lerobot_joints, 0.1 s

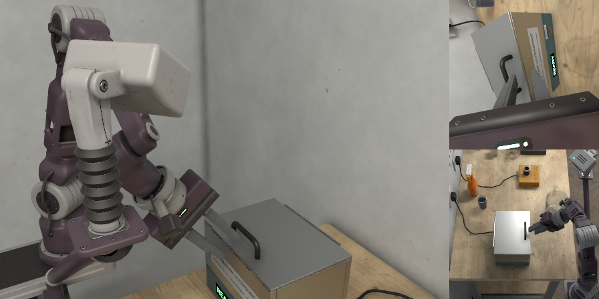R joints 46 15 -34 114 58 60 -21, 330 -279 195, 64 1 -77, -77 1 -64, 29. Camera 55 -783 608, 44 81 -39, 87 -48 -1
{"j1.pos": 45.9, "j2.pos": 14.5, "j3.pos": -33.5, "j4.pos": 114.4, "j5.pos": 57.6, "j6.pos": 60.1, "j7.pos": -21.3, "grip.pos": 26}

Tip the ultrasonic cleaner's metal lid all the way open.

{"j1.pos": 45.2, "j2.pos": 16.7, "j3.pos": -32.2, "j4.pos": 115.2, "j5.pos": 60.6, "j6.pos": 57.6, "j7.pos": -23.2, "grip.pos": 26}
